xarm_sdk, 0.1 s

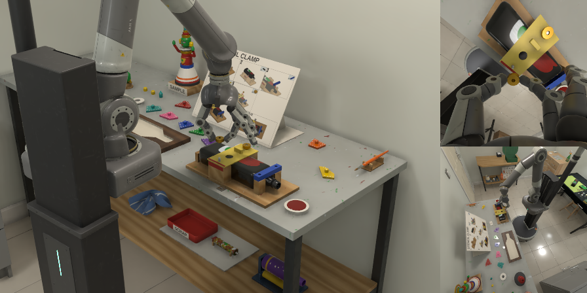R 410 -83 165, 0 0 -100, 54 -84 0, 24, tips 0 -25 176, 30 107 170, 0 22 178, -30 106 170. Base. Camera -866 -1134 950, 69 57 -45, 63 -77 -1
arm.set_servo_cartesian([410.2, -83.1, 165.1, -179.9, -0.1, 32.9])
arm.set_gripper_position(132)
arm.move_thumb(0.0, -25.3, 175.7)
arm.move_index(30.3, 106.8, 170.2)
arm.move_middle(0.0, 21.7, 177.9)
arm.move_ring(-30.3, 106.2, 170.4)
base.move(0.0, 0.0, 0.0)

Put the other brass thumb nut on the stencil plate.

arm.set_servo_cartesian([409.8, -82.1, 156.0, -179.9, -0.1, 32.9])
arm.set_gripper_position(48)
arm.move_thumb(0.0, -21.8, 174.5)
arm.move_index(30.3, 106.7, 170.3)
arm.move_middle(0.0, 16.0, 175.9)
arm.move_ring(-30.3, 106.6, 170.2)
